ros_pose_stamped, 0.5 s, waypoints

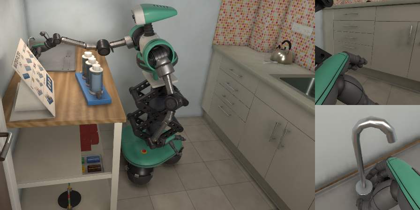R 843 -223 874, 48 41 -78, 65 -76 0, 28, tips 15 17 125, 15 77 126, 6 44 74, -10 40 66, -21 39 60. L -112 350 450, -77 31 -55, 60 64 -48, 96, tips 15 12 123, 21 -106 124, 4 -106 125, -13 -107 122, -28 -104 102. Base. Camera 611 1662 1532, -32 -82 -47, -95 30 12
right_pose: {position: {x: 0.8433, y: -0.2231, z: 0.8740}, orientation: {x: -0.885, y: -0.324, z: -0.314, w: 0.115}}
right_gripper: {position: 0.0283}
right_thumb: {thumb_x: 0.0149, thumb_y: 0.0167, thumb_z: 0.1248}
right_index: {index_x: 0.0151, index_y: 0.0765, index_z: 0.1256}
right_middle: {middle_x: 0.0065, middle_y: 0.0436, middle_z: 0.0742}
right_ring: {ring_x: -0.0097, ring_y: 0.0401, ring_z: 0.0657}
right_little: {little_x: -0.0213, little_y: 0.0394, little_z: 0.0596}
left_pose: {position: {x: -0.1119, y: 0.3503, z: 0.4500}, orientation: {x: -0.423, y: -0.772, z: 0.055, w: 0.472}}
left_gripper: {position: 0.0960}
left_thumb: {thumb_x: 0.0151, thumb_y: 0.0120, thumb_z: 0.1231}
left_index: {index_x: 0.0211, index_y: -0.1057, index_z: 0.1242}
left_middle: {middle_x: 0.0040, middle_y: -0.1062, middle_z: 0.1253}
left_ring: {ring_x: -0.0125, ring_y: -0.1069, ring_z: 0.1215}
left_little: {little_x: -0.0281, little_y: -0.1044, little_z: 0.1022}
base: {forward: 0.0000, left: 0.0000, turn_left: 0.000}

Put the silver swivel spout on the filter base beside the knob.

right_pose: {position: {x: 0.8435, y: -0.2231, z: 0.8676}, orientation: {x: -0.885, y: -0.324, z: -0.315, w: 0.115}}
right_gripper: {position: 0.0185}
right_thumb: {thumb_x: 0.0150, thumb_y: 0.0225, thumb_z: 0.1239}
right_index: {index_x: 0.0151, index_y: 0.0705, index_z: 0.1256}
right_middle: {middle_x: 0.0065, middle_y: 0.0435, middle_z: 0.0734}
right_ring: {ring_x: -0.0098, ring_y: 0.0408, ring_z: 0.0650}
right_little: {little_x: -0.0210, little_y: 0.0395, little_z: 0.0591}
left_pose: {position: {x: -0.1121, y: 0.3500, z: 0.4503}, orientation: {x: -0.423, y: -0.772, z: 0.055, w: 0.472}}
base: {forward: 0.0000, left: -0.0001, turn_left: 0.000}
